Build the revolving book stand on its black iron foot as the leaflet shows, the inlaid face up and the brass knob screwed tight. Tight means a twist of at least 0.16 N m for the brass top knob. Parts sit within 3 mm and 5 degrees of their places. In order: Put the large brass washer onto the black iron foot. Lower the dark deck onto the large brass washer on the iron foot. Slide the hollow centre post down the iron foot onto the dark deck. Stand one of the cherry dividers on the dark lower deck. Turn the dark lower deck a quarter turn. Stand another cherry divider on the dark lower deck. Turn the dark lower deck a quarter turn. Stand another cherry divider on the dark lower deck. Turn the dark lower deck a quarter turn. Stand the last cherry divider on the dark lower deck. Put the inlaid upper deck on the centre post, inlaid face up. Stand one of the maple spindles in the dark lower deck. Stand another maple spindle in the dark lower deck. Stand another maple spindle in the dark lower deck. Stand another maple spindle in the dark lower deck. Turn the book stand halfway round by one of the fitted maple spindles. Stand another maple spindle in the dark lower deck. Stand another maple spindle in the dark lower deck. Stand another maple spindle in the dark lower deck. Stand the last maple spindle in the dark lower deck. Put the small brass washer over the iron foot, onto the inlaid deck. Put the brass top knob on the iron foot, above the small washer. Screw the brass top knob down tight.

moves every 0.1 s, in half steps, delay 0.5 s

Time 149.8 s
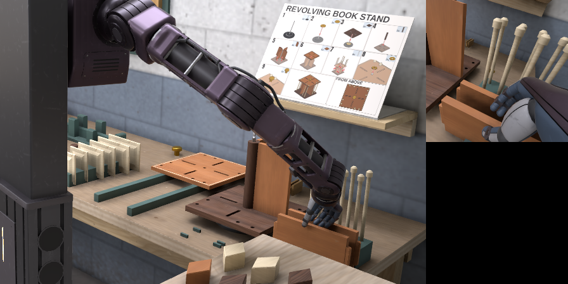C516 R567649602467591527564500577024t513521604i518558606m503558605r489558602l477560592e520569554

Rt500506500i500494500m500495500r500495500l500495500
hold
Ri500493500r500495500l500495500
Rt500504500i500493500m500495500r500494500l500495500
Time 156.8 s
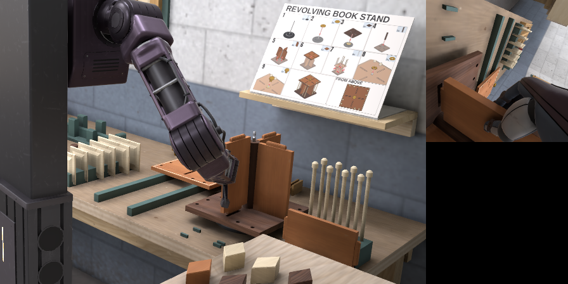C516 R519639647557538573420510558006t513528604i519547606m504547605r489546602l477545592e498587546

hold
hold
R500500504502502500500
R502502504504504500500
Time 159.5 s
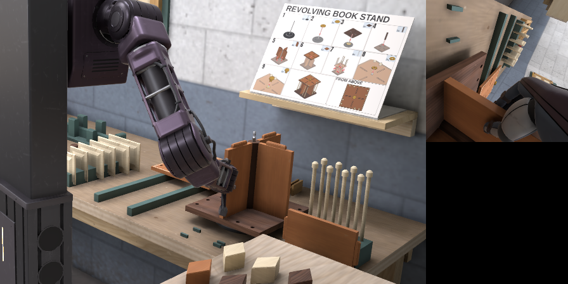C516 R519644647559537572421507561009t513526605i518548606m504548605r489546602l478545592e493592548

Rt500501500i499499500
R500500502
hold
hold
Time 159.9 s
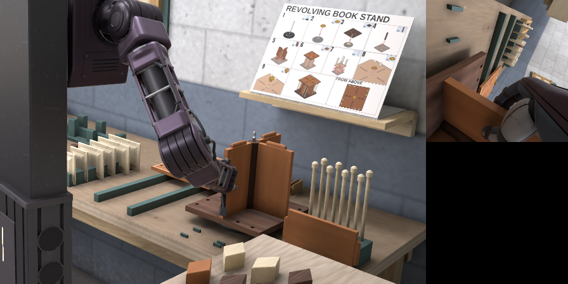C516 R519644647559537572421507561026t513520604i518559605m504557605r489558602l477556592e493592548

hold
R485496483496500504500
R469490464491500509500m499500500
R454486445485500513500
R448486441481502515500
R440490446479506519500
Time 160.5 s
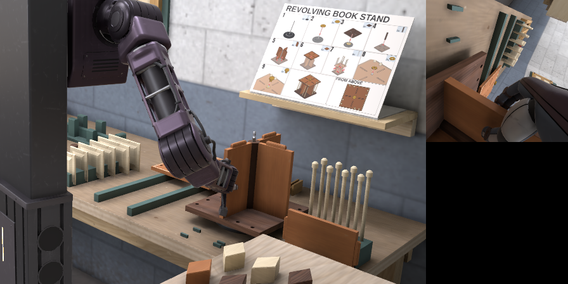C516 R520644647559537572421507561025t513520604i517558605m504558605r489558603l477559592e493592548

R439496464481514521500t500493500i500507500m500507500r500507500l500508500
R440504498490524523500t500487500i500513500m500513500r500513500l500512500
R444510532495532520500r500510500
R446514564501538516500r500507499l500506499
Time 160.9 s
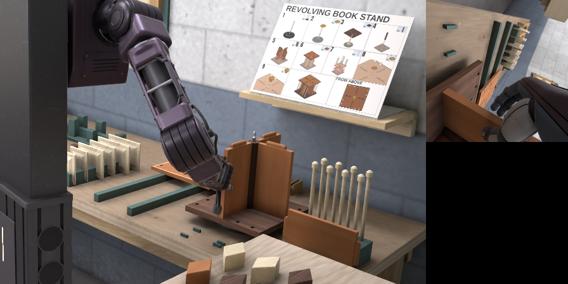C516 R513642639556546569421506560025t513521604i517558605m503558605r489558603l477559592e496582540

R450516584503540514500i500502500l500503499
R453518596507540514500r500501500
R455520599507540514500l500501500
R457522601509540511500e414590586
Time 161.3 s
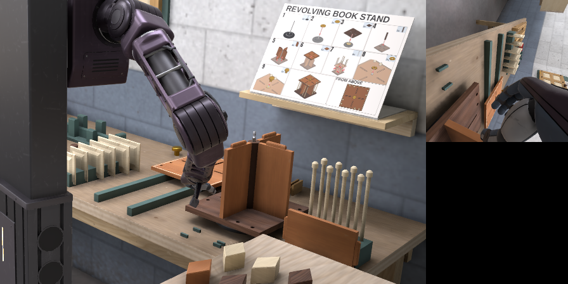C516 R502642634556560557428502569042t513512604i518567605m503567605r489567603l477568592e499579540

R461526599509540513500e406578593
R466530593509538513500
R476538584509538515500
R493546573509538515500
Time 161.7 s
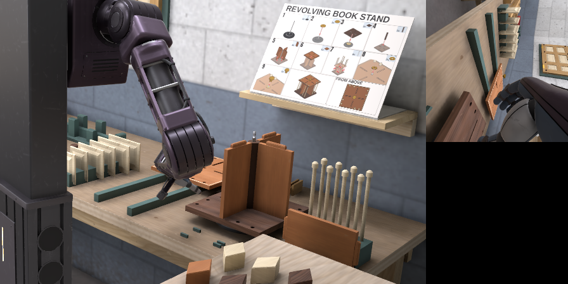C516 R493646649563564543449493586051t513508604i518571605m503571605r489571602l477573591e488597552

R510554557509534515500
R526554532507524512500
R535546510
R532528496
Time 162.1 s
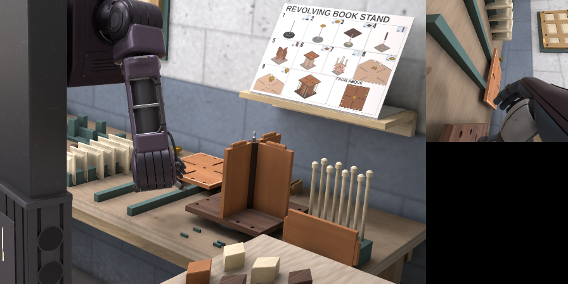C516 R486652668567568529475484595051t513507604i518571605m503571605r489571602l477573592e469611571

R524514492500500500500
R512504493
R504502494
R499500488500500504500
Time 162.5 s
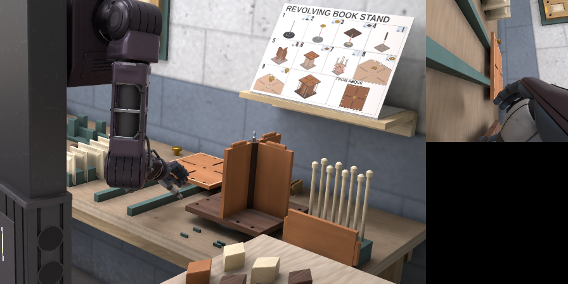C516 R488662677566573519496478597051t513508604i518571605m503571605r489571602l477573592e460613582

R500498478503502508500
R505498462505502512500
R510498447507502514500
R517498433507504518500
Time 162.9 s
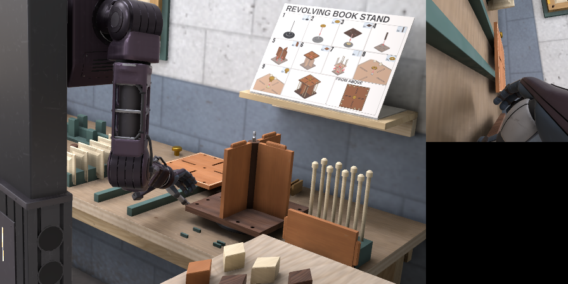C516 R492664675566573519496478597051t513508604i518571605m503571605r489571602l477573592e462613581

R527496426510504521500t498498500
R537496421510504523500t498498501
R543498425510504523500t497498501e543466429
R549498428510504523500
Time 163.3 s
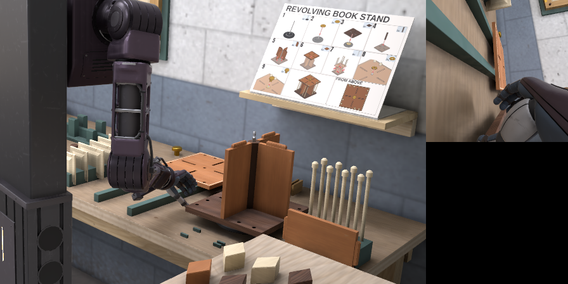C516 R493664670561576520499475597049t514509604i518571605m503571605r489571602l477573592e463612574

R556498434510504523500
R562498440510504523500
R568498443510504523500
R575498451510504521500t498500499
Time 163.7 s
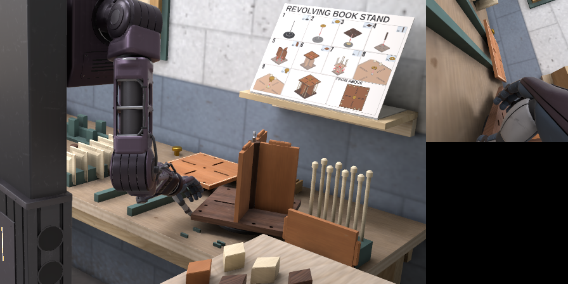C516 R498663655550583524505470595050t514508605i518571605m503571605r489571602l477573592e469606560

R577498457510504521500t498501499
R582498464510504523500
R582498472510502523500
R579498480510502521500t499501500
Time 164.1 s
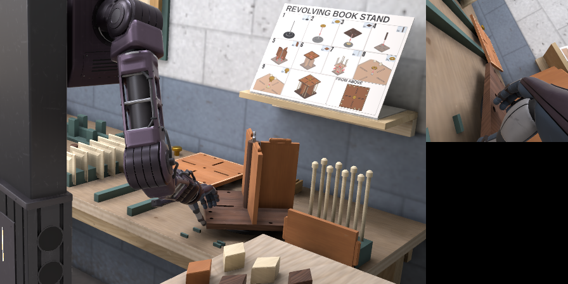C516 R508663642537588528513465593051t513507605i518571605m503571605r489571602l477573592e478599551

R567500487507504518500
R552500492505504514500
R536500497503502510500t500502500
R520498501
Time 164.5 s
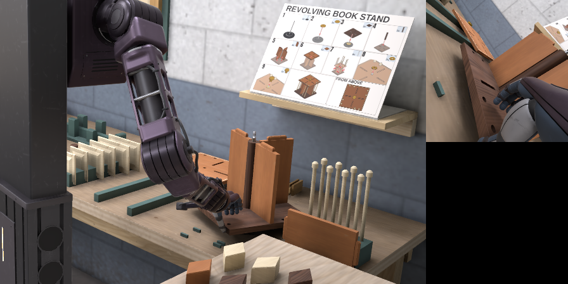C516 R523663634524591534521461590051t512507604i518571605m503571605r489571602l477573592e489594548

R510500501
R502500502500500500500
Rt500502500
hold
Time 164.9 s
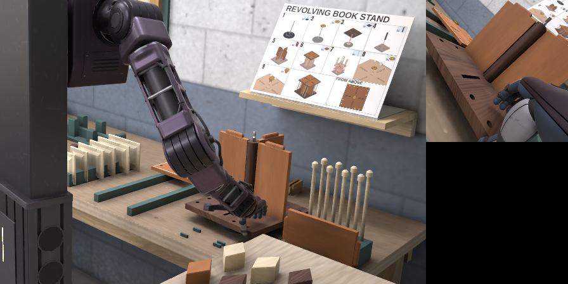C516 R535663631514591538528459587051t512507604i518571605m503571605r489571602l477573592e497591551

hold
R491482493
R487460481
R490440469500504506500t500501500
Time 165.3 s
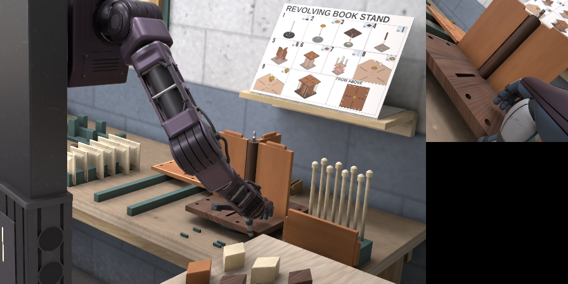C516 R537663631513591538528460587051t512508604i518571605m503571605r489571602l477573592e498591551

R503428460501506514500t500506500i500494500m500494500r500494500l500494500
R531424452502510526500t500512500i500488500m500488500r500488500l500488500
R557428448500512534500i500488500m500488500r500488500l500489500
R581442448497514538500t501504500i500498500m500499500r500495500l500496500
R595456449495512536500t501513497i500494499m501498499r500497500l500497500e563426514
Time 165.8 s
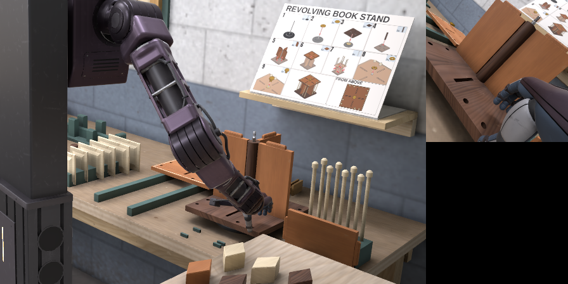C516 R535656628512592538530460587049t512509604i518571605m503571605r489571602l477573592e498586545

R603466453492512535500t500502500i500498500m500498500
R605476459490512535500t501513497i500491499m500494499
R602492475486514535500t500499500i500499500m500500501
R594508495484516533500t500495501i500501500m500499500
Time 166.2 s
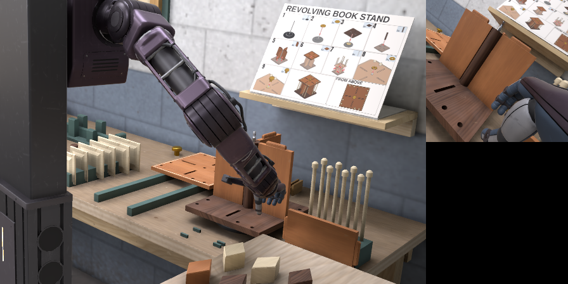C516 R544643618496593538544468584028t512519604i518560605m503560605r489559602l477561592e509568540

R573520513484514525500t499492502
R550524521487510515500
R523516516492506505500
R507506510496504500500
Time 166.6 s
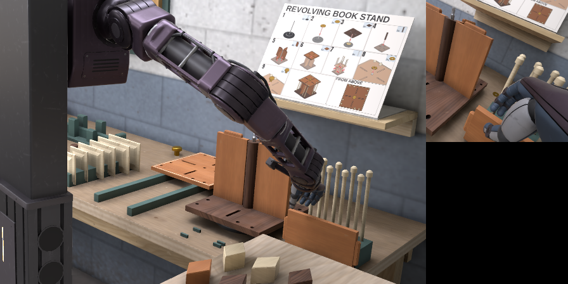C516 R564639609477591534556484581014t513529603i518554605m503557605r489558602l477560592e518562547

hold
hold
hold
hold
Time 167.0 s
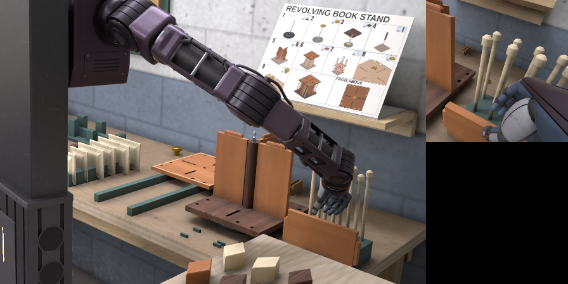C516 R575643612467590528563499578023t512521605i518557605m503557605r489558602l477560592e524567560

hold
R496498500
hold
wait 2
R496514500
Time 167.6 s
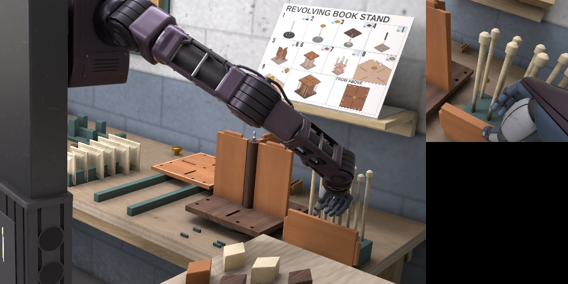C516 R575643612468591527563499577023t512521605i518557605m503557605r489558602l477560592e524567560

R494530498
R494542498
R498542498498500500500
R498540500
R498534502
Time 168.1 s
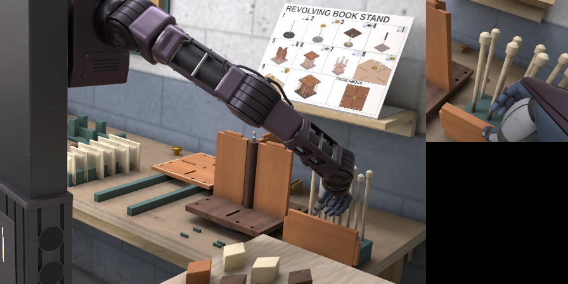C516 R575643612468591528563499577023t512521605i518557605m503557605r489558602l477560592e524568560

R496522502500500500500
hold
hold
Rt500506500i500497500m500496500r500494500l500495500
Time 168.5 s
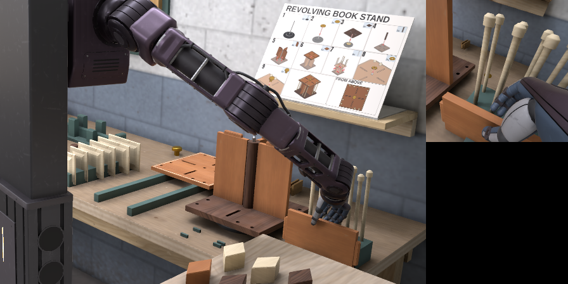C516 R574651611468591527563499577023t512521605i518557605m503557605r489558602l477560592e524574566

hold
Rt500506500i500496500m500496500r500494500l500495500
Rt500505500i500496500m500496500r500494500l500495500
R498498500t500505500m500496500r500494500l500495500
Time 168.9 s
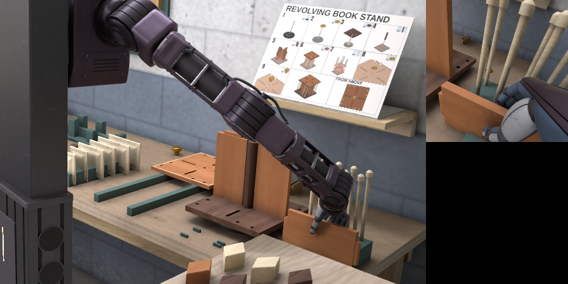C516 R574655611467591527563499577023t512521605i518557605m503557605r489558602l477560592e523577569

Rt500505499i500496500m500496500r500494499l500495500
Rt500500499i500496500m500495500r500499499l500494500
Ri500496500m501500500l500494500
Ri500496500m500501500l501499500
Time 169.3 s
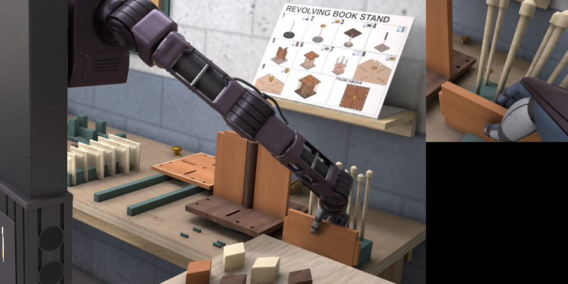C516 R574655611468591527563500577014t513527605i518554605m503553605r489552603l477554592e523577569

Rt500502500i500496500
Rt501507498i500498499m500498499r500499500l501498499
Rt502518494i499493497m500495498r501498499l500498499
Rt503529488i499487494m500492497r501496499
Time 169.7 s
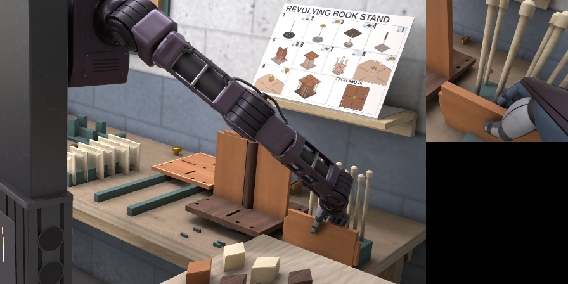C516 R574655611468591527563499577010t512527605i518549605m503549605r489549603l476548592e523577569

Rt504530486i499485493m500492497l501498499
Ri499484493
Rr500495498
Ri501483493
Rt504529486i503483492m501492496
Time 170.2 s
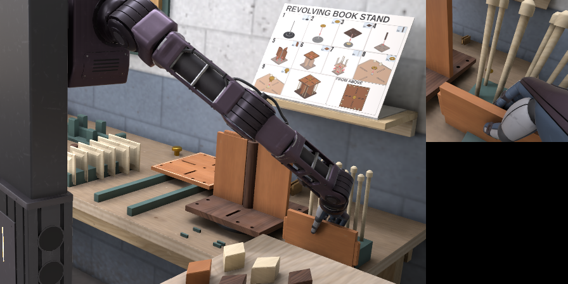C516 R574655611468591527563499577007t513528604i517548605m503548605r490548602l477547592e523577569

hold
Rt503529486i498484493
R498486502
R498464500
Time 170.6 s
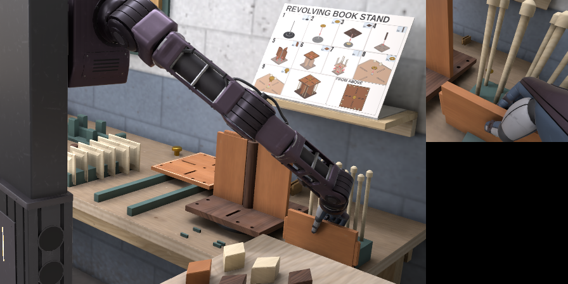C516 R574655611468591527563499578006t513529604i515547605m503548605r489548602l477547592e523577569

R496442500
R492428499502500496500
R480434499505496490500t503529486i502483492l500499500
R462452499510490477500t501528486i502481491r501498500
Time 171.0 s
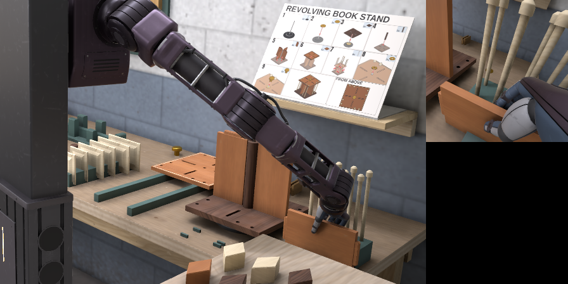C516 R574654611467591527563499578006t513528604i516547605m503548605r489548602l477547592e523576568

R448470500514486469500
R442476500514484465500t500527486i503480490r500499500
R442476502514484465500
R442478506511484463500
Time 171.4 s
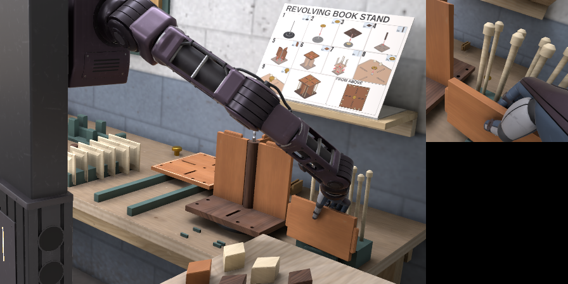C516 R573643611470591528562497578005t514530604i514549606m503547604r489545601l478545591e523567557

R442478508511482463500i500482491r500497499l500499500
R443480512509482463500
R445482514507482463500
R445482516505482462500t499527487i501480491r501497499l500499500
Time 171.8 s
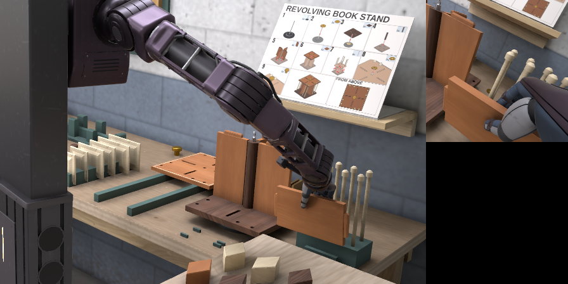C516 R563638611488593534551477583006t514529604i517548605m503547605r489546602l477546591e517562545

R447482516505480462500
R447482518503480462500
R449484520503480462500
R451486521501482462500t498528487i499482492l501499500
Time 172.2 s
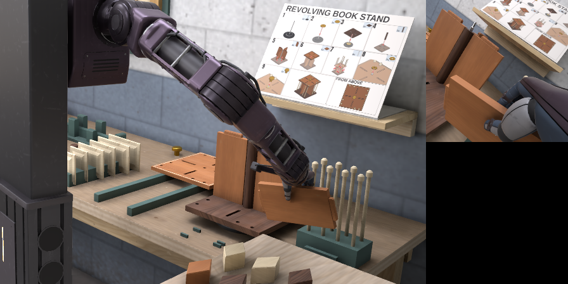C516 R553634614507592539534461585005t514530604i515549605m503547605r489545602l477545591e509562538

R452486523499480462500
R452488525499480464500
R454488527499478464500t498527487i503479490l500499500
R458492527497478464500
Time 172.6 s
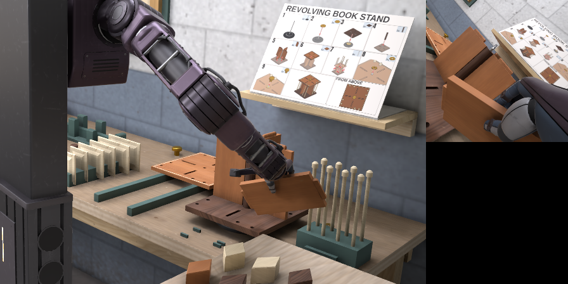C516 R544630617525587544511453587006t514529604i518548605m503547605r490546602l477545592e500566533

R458492529497478464500
R460494529497478464500i500481491
R462496529497478464500
R464498529496478466500
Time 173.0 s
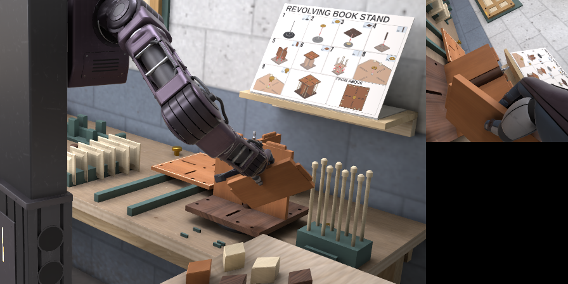C516 R535628621540578548487453587005t513530604i514549605m503547605r490545602l478544592e493570531

R466498528496478466500
R468500528496478466500t497527486i502480490
R470504528495476464500
R472506530495476464500
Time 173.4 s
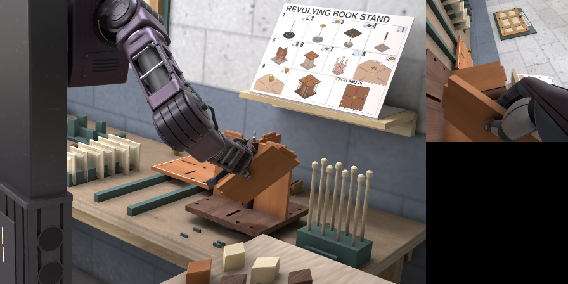C516 R528626627550568553464461585006t513529604i515548605m503547605r490545602l477544592e490574531

R476508530494476466500i501481491r500497499
R478510530494478466500
R482512529494476466500
R484514529496476466500
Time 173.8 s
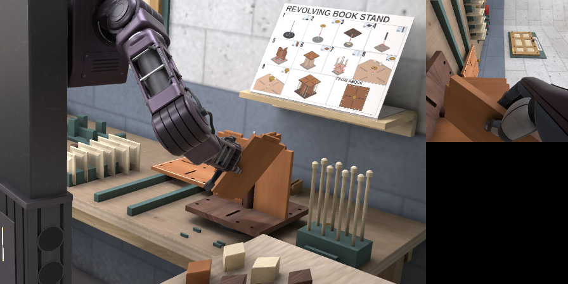C516 R521626632557557559444474579006t513529604i516548605m503547604r490545602l477544592e491576533

R490520529496478468500
R494530530496480470500
R502538528496486478500e500534530
R508542524e490538529
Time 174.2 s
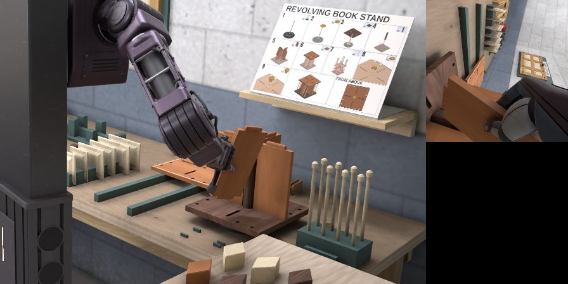C516 R517628638559546566428492569006t513529604i516548605m503547604r489545602l477544592e494578536

R509534517498498498500e488532523
R505518510e493516513
Re498504504
hold
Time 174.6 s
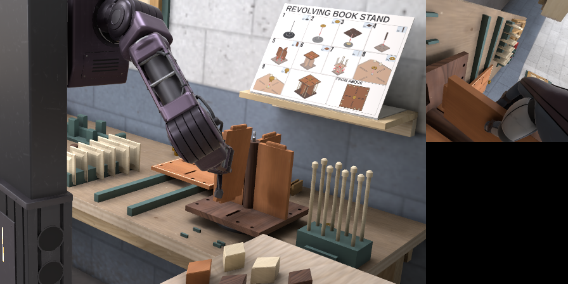C516 R516633644558536573420509559006t513529604i516548605m503547604r489545602l477544592e496583542

hold
R502504504502500498500
R504510506
R506514506502500496500
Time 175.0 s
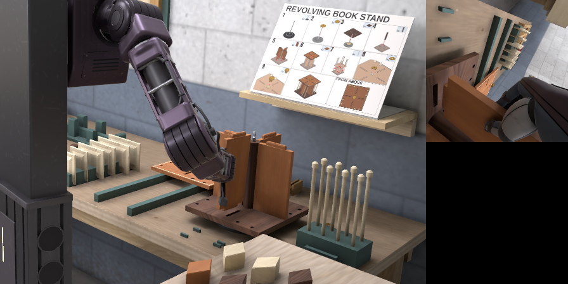C516 R518638646557536573419510558006t513529604i516548605m503547604r489545602l477544592e495587545

R506512506502500496500
Rt496528487i500482492m501493497l501499499
R500502502
Ri499483493
Rt497529486i497490496m500494498l501498499
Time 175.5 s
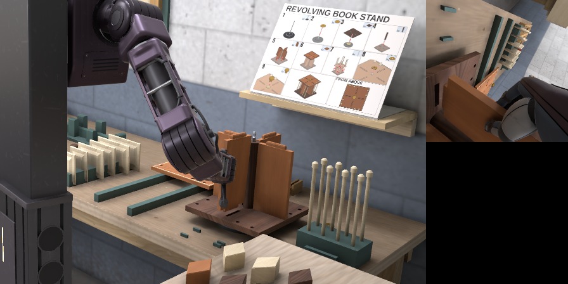C516 R518639646558535574419511558006t513529604i516548605m503547604r489545602l477544592e493589546

Rt499531486i496494498m500496498
R498500504502504500500
R496500506506508502500t500530486i497489495m500495497l502498499
R494500506510512503500t500528486i497484492m500493496r501495498
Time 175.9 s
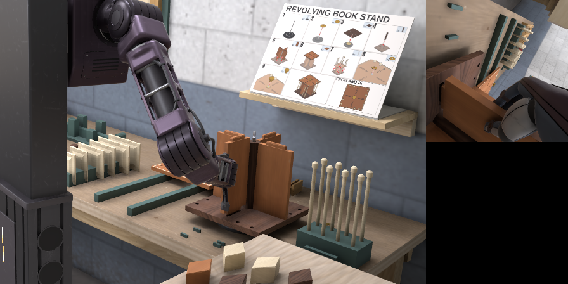C516 R519640647558534574419511558006t511527605i521545605m504546604r489546603l477545592e492590546

R494500504510514505500
R496500504508512503500
Rt500527487i500481491l501500500
Ri501480490r500496498
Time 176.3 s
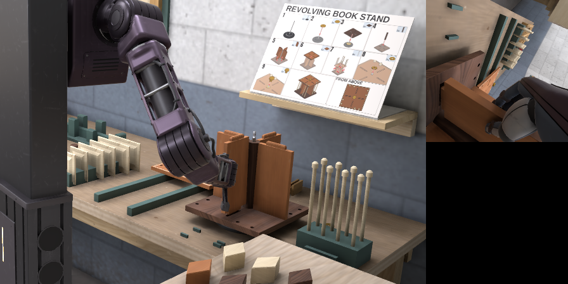C516 R519640647559533573420511559007t511529604i519549606m504548605r489546603l477545592e490592547

Ri500481491l499500500
Rt501528487i497486494
hold
R500502500500496498500i500483493m500494498
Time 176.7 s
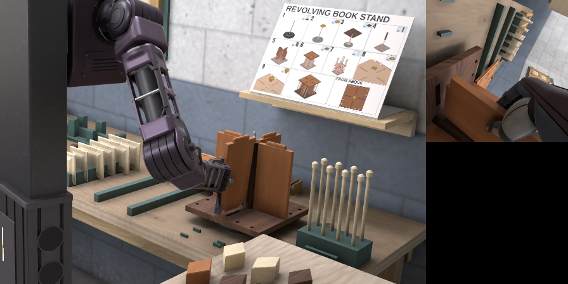C516 R519640647564531570425505566006t511529604i515549605m503547605r489545602l479544591e484595548

R504506500498492498500t502528487i500482492
Ri502480490r501497499
R502504500
R498506502i498485493m501494497r501496498
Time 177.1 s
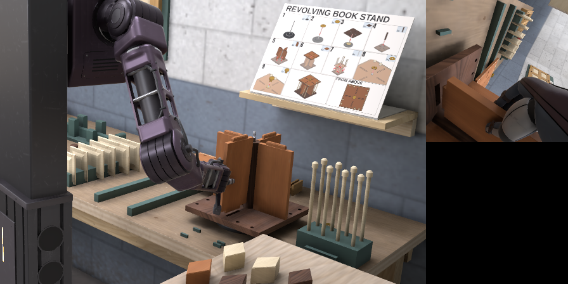C516 R519640647564531570425505566006t510528604i516548605m503547604r489546602l478545591e484595548

R498512502
R498516502i499484493
R500520502
R500520502
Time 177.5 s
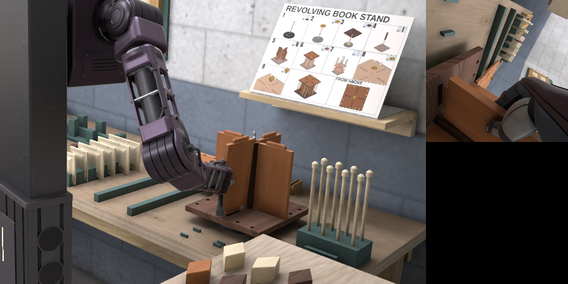C516 R519641647562531572423506564006t511528604i518547605m503547605r489546602l477545591e485595548

R502514502498500500500t506528487i502481491l500499500
hold
hold
R502504504t509529487i499484493r500497499
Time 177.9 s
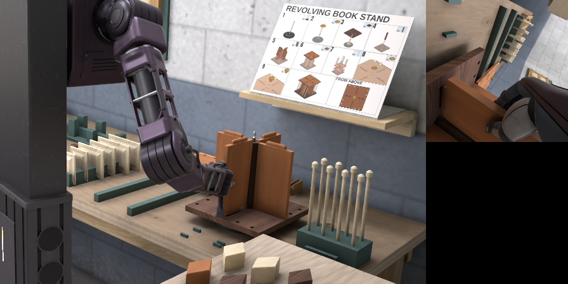C516 R519643647562530572423506564006t509528604i515548605m503547605r489546602l477545591e483597549

R502496502i498485493l500498500
R502492502t509529487i497486494
R500490502
R498490502
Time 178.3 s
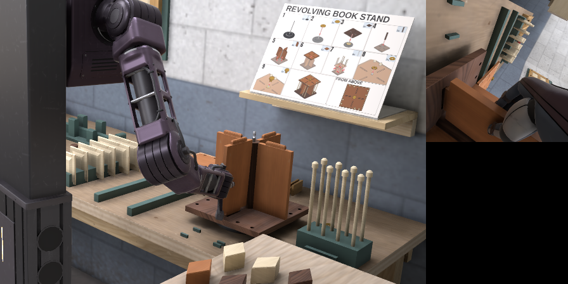C516 R519643647562530573423506563007t507528604i518547605m503547605r489546602l476545592e483597549

Ri498482492r501497499l501500500
hold
Ri499480491m500493497
R500500502t505527488i501478490
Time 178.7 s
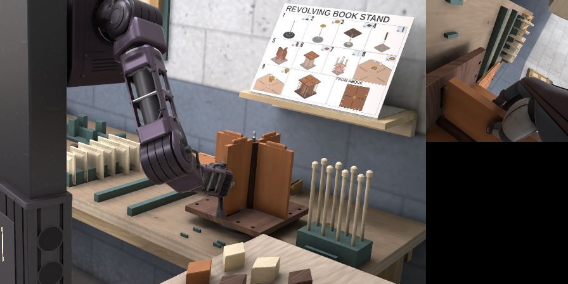C516 R519642647562531572423506564007t510528604i519548606m503547605r489546602l476544592e484596548

R500500502500498496500
R502500500495494492500t503527487i499480491m501494497
R504498500493492488500t502528487i497482492
R504498498493490486500
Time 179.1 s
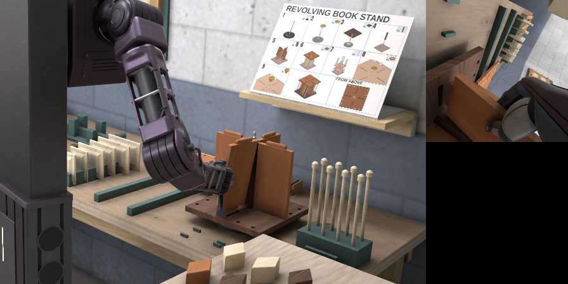C516 R519641647562531572423506563006t512529604i514549606m503547605r489544602l477544592e485595548

R500498498495492490500
Rt501528487i494486493
Ri493488494
Ri494486493
